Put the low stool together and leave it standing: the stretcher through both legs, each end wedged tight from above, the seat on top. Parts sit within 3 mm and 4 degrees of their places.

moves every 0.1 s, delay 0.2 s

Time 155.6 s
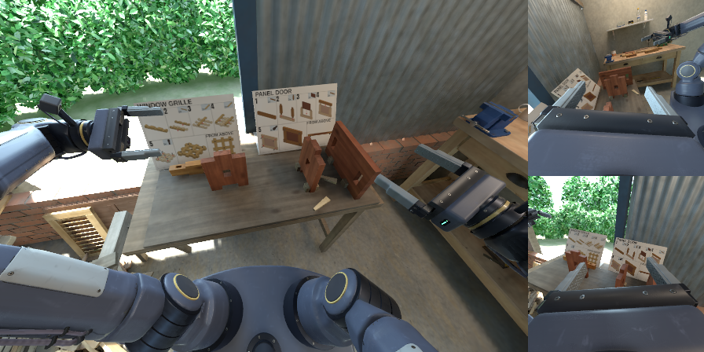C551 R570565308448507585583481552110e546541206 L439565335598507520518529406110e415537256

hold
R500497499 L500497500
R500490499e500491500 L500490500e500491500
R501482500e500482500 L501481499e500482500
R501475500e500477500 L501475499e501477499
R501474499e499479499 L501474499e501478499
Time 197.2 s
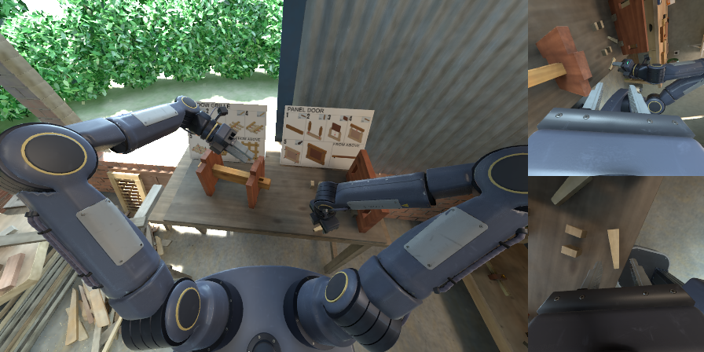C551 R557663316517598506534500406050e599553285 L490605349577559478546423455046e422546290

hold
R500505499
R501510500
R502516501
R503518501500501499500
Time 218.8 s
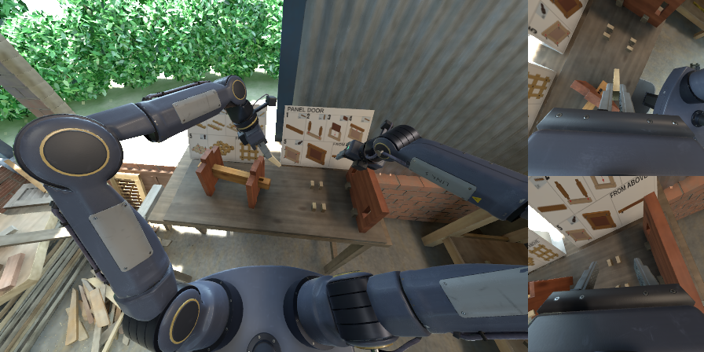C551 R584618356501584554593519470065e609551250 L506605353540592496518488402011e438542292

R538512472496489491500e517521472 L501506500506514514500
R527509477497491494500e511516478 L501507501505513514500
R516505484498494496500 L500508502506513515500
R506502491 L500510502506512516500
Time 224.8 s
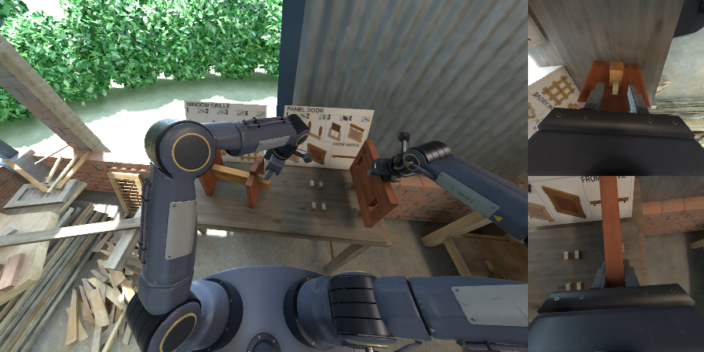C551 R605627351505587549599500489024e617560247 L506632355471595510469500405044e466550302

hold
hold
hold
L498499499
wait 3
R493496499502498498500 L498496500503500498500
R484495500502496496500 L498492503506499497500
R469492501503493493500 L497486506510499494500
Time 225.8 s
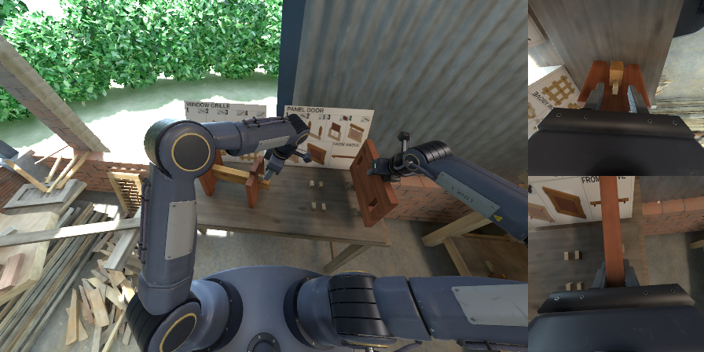C551 R604627351506587549599500489024e616560247 L506632355471595510469501405044e465549301

R457491503504490490500e486484512 L496482509514499492500
R451490504506487488500 L495478510517499490500
R450489503507486487500 L495476511518499490500
R454489503507486487500 L492474512517499489500
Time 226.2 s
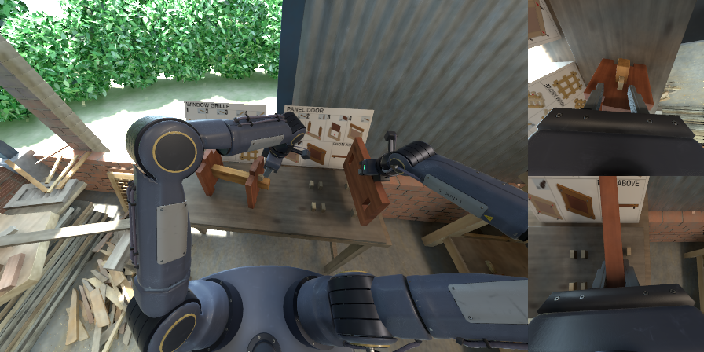C551 R591626353510583555599489500024e611553251 L505626358479595525472518406044e459543295

R456490502506486487500 L486472514515499488500
R458490502506486487500 L475470517512500485500
R458489502507486487500e489494517 L466470520510501484500
R458489502508486487500 L457475520506501483500
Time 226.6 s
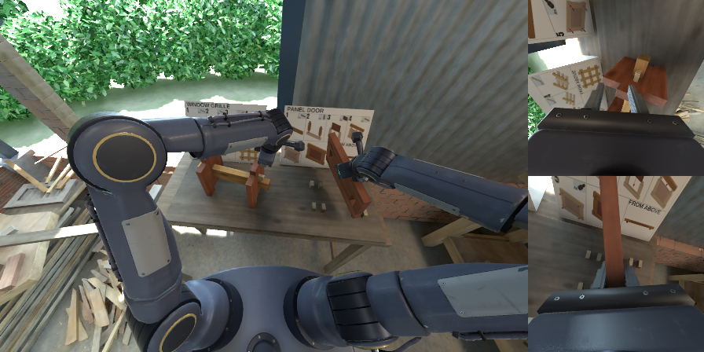C551 R573623355512576564594470518024e602546256 L501615364494589546478543413044e448537285

R459490502508486487500 L454481518503501483500
R459490502509485487500 L449488516500500483500
R458490501509485488500 L447494514497500484500
R459490501509486488500e498509534 L447500513495500484500
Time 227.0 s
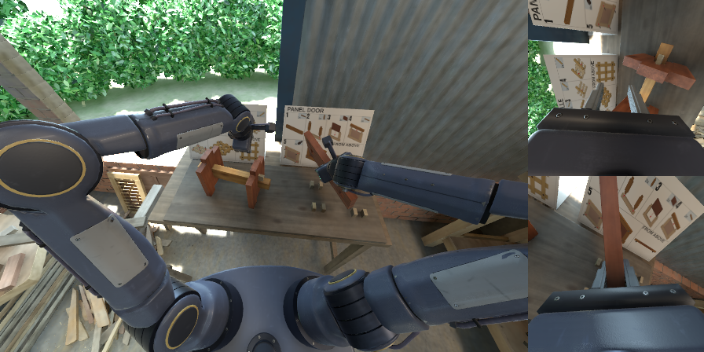C551 R556619356511566574581450531024e600546266 L484606373516584552489554416044e431536278

R459490501509486487500e496511538 L447504511493500484500e467514505
R457490501510486487500 L446510509491499484500
R456490501510486488500 L446513507490499484500
R455490500511487489500 L448515506489498484500
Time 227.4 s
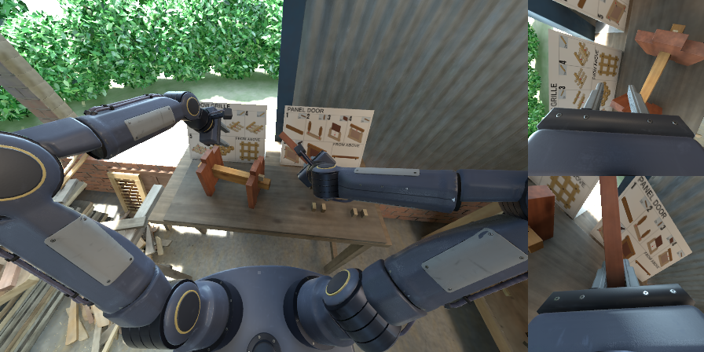C551 R537616358505553585561431540024e598550280 L459608379537582543503546411044e418541279

R455491500512487489500 L449517505488497484500
R453492499512487488500e474512540 L452520504487497485500
R452491499512487488500e470513538 L453521503486496486500
R449492499513488488500e464512537 L456522502485496487500
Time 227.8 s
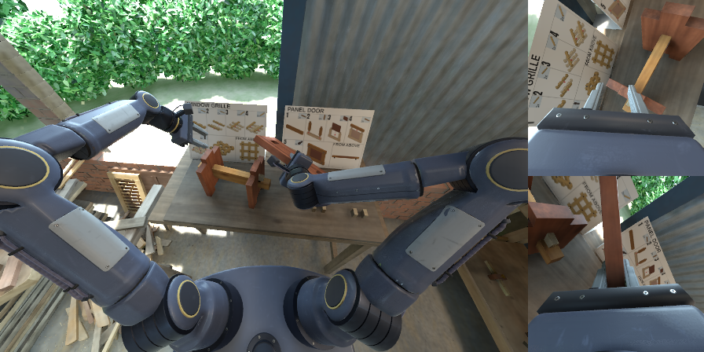C551 R518613358496540592541417538024e590554296 L438615381554578532515528405044e408551286

R448493499514488489500e458512535 L459521502486496487500
R444494498515489489500e452513534 L466518501488496489500
R444495497515490489500e448514529 L475513500492497492500
R443497496516492489500 L487506499495499496500
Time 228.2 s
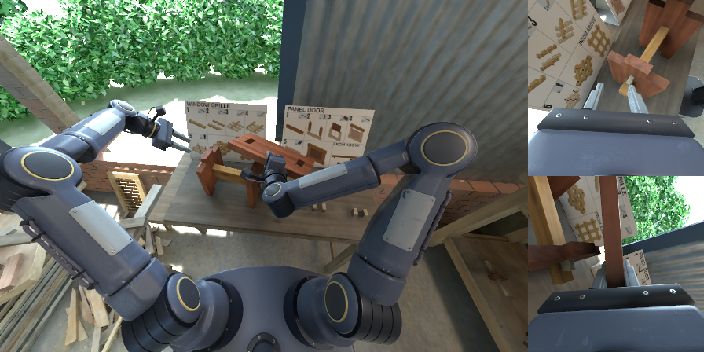C551 R500611358487527595523407529024e573559311 L423622383565573521523508403044e400565295

R444500496516494490500 L495502499
R448504496515496492500 L501499499500500500500
R455507496513497493500
R470510497509499495500
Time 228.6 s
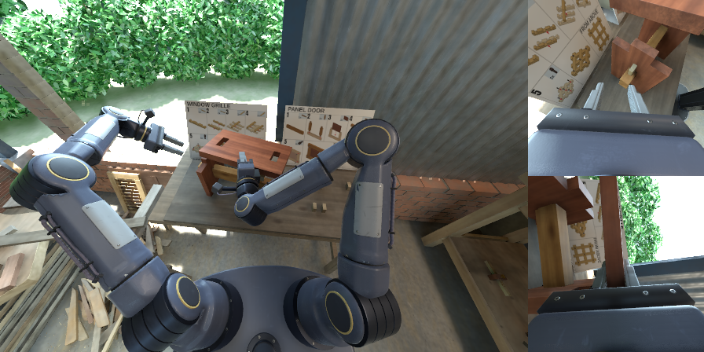C551 R476612358480509598506401511024e548565319 L418625383569571517524500403044e399569298

R483511497506499497500
R495508499
R500504499
L501499499
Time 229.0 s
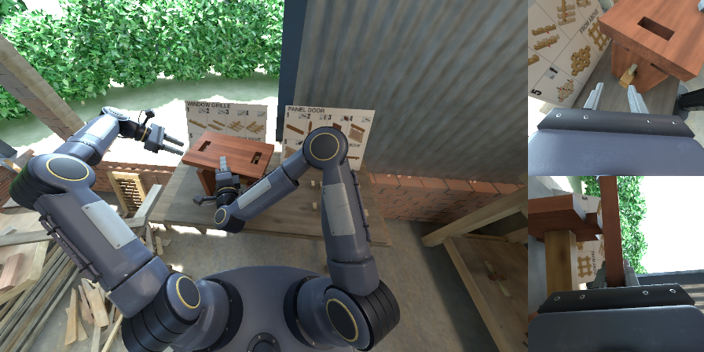C551 R464617357478501598500400501024e537571321 L418625383569571518525500403044e399569298

hold
R501497499
hold
hold
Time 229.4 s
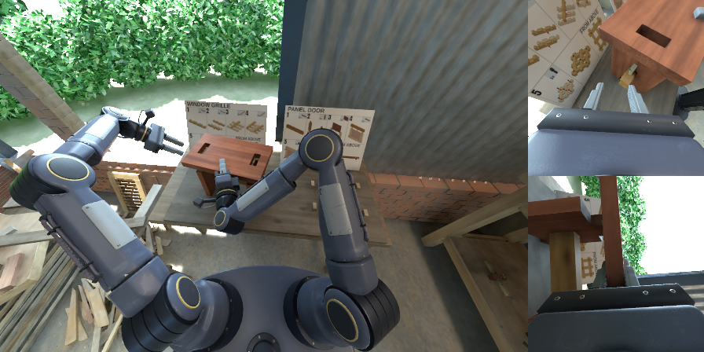C551 R464618357478501598500400501024e536571321 L418625383569571518525500403044e399569298

hold
R502497499 L502498499
R503497499 L504498498
hold
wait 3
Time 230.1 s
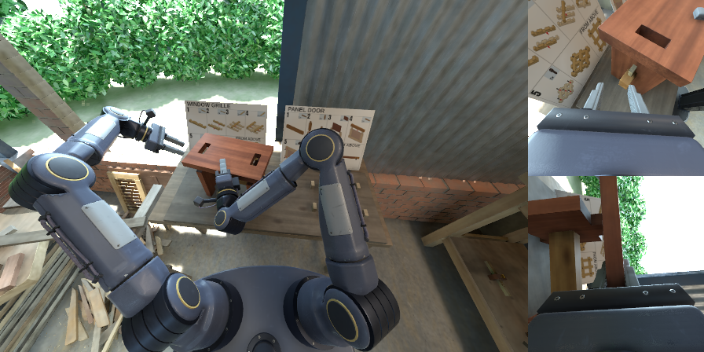C551 R465618357478501598500400501024e537571321 L419625383569571518525500403044e399569298

R501498499503501500500
R502500500
R501501500503501499500 L501499499
R501502500503501499500
R501503499
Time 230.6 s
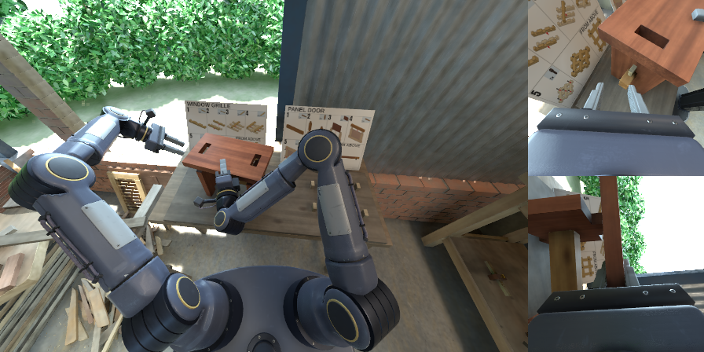C551 R465619358479500598500400500024e536572322 L419625383569571518525500403044e399569298

R501506499
R501507499
R501508499
R502509499
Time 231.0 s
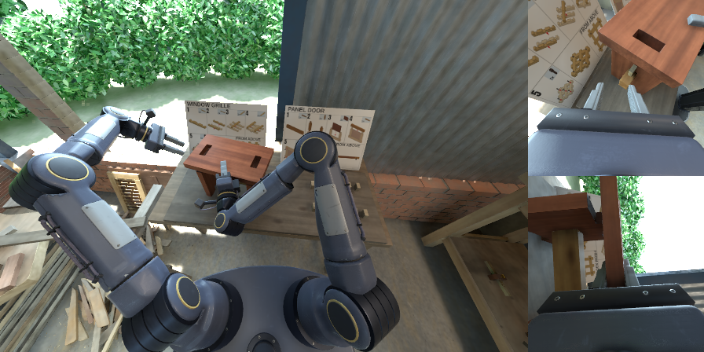C551 R464622358479499598500400499024e534575323 L419625383569571518525500403044e399569298

R502508499
R502506499
hold
hold
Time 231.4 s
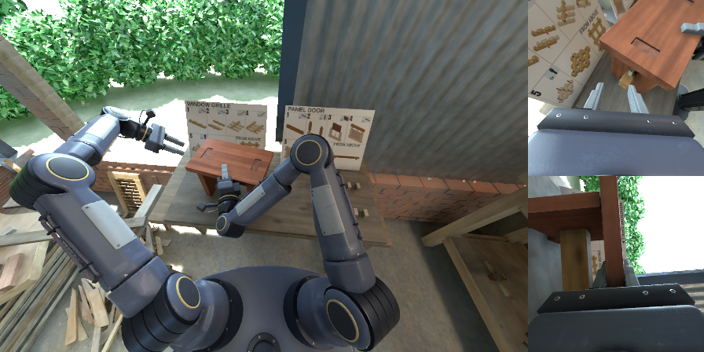C551 R465627358479499598500400499024e533577324 L419625383569571518525500403044e400569298

R501499499
hold
hold
R501500499501501500518
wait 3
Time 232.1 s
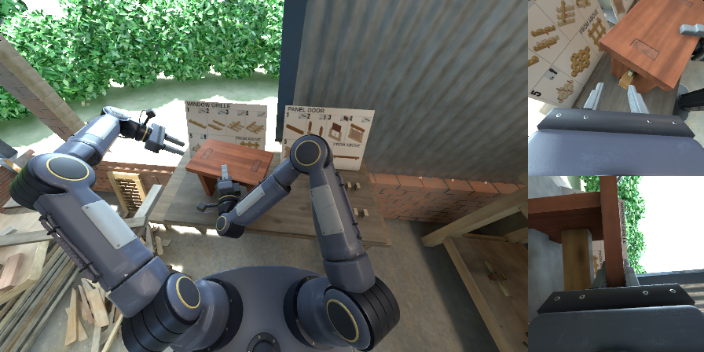C551 R465627358480500598500400500033e532577324 L419625383569571518525500403044e399569298

hold
hold
R502499495500500500508
R504499490
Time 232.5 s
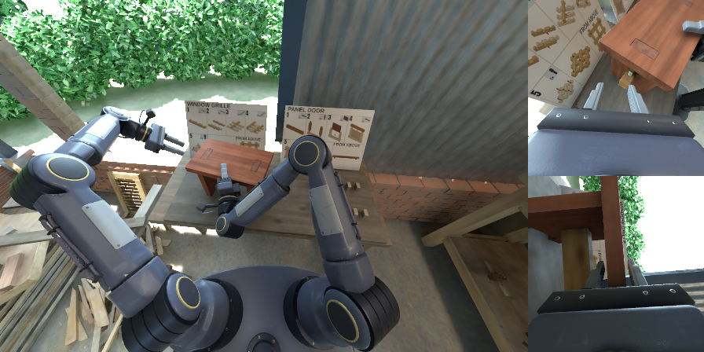C551 R464627358480499598500400499042e532578324 L419625383569571518525500403044e399569298

R506499480
R507500469
R505497463501498500500e490502498
R499492464501496500500
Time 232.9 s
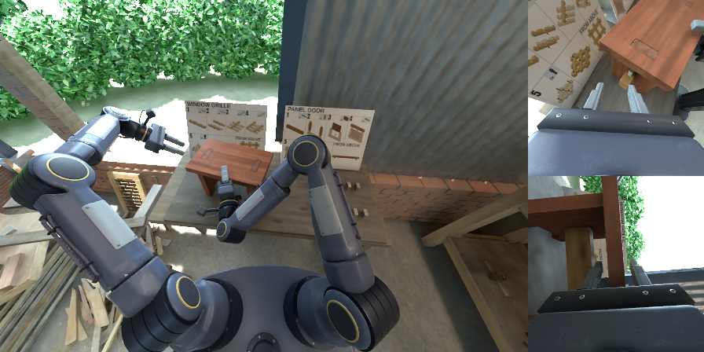C551 R466627350480499598500400499050e530578323 L419625383569571518525500403044e399569298

R489484472500492500500
R476474481500487500500
R468468489500484500500
R467467494500483500500
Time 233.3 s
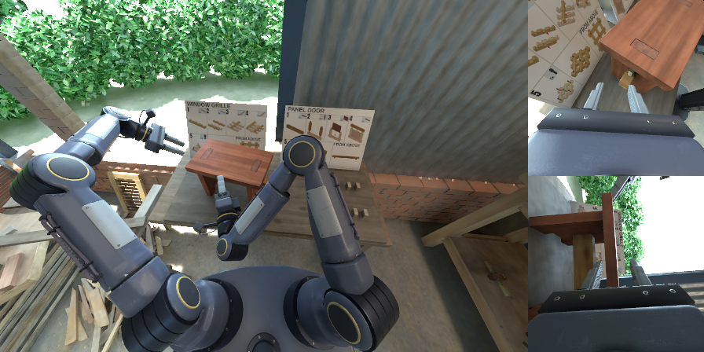C551 R461621339469499595500400499050e528574321 L419625383569571518525500403044e399569298

R472472497500485500500
R482481498500490500500
R490490498500494500500
hold
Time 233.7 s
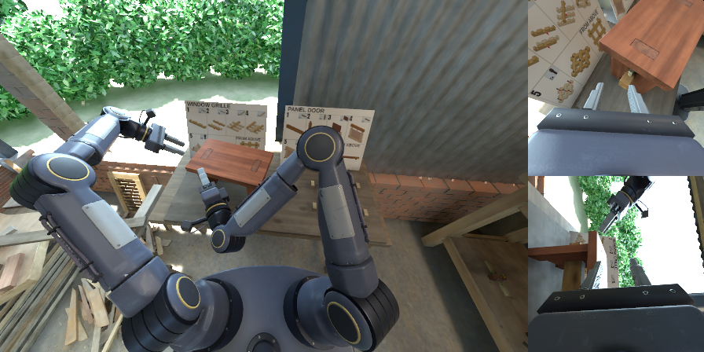C551 R450610337451499587500400499050e534566318 L419625383569571518525500403044e399569298

hold
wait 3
R501500499
R501501500
hold
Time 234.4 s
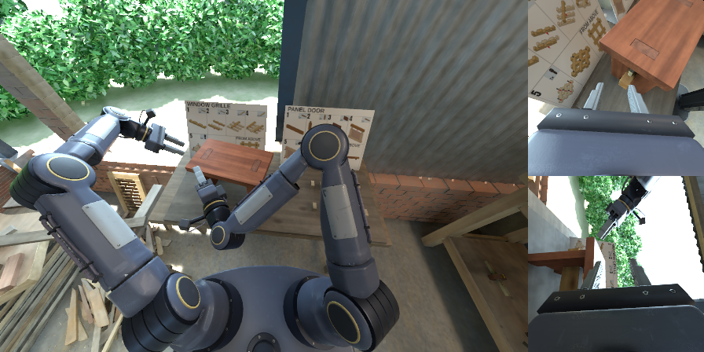C551 R449610337449499586500400499050e535565318 L419625383569571518525500403044e399569298

hold
hold
hold
hold
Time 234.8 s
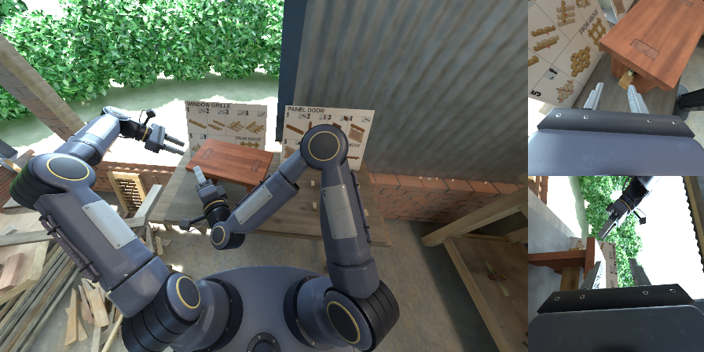C551 R449610338449499586500400499050e535566318 L419625383569571518525500403044e399569298

hold
hold
hold
hold
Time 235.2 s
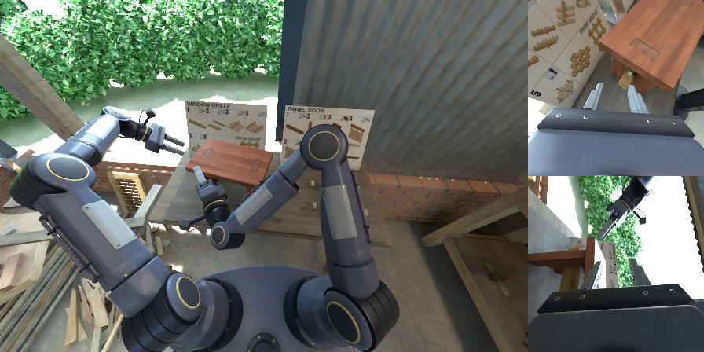C551 R449610338449499586500400499050e535566318 L419625383569571518525500403044e399569298

hold
hold
hold
hold
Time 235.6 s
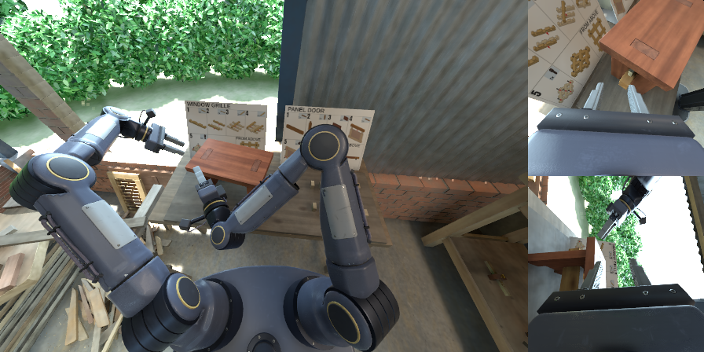C551 R449610338449499586500400499050e535566318 L419625383569571518525500403044e399569298

done
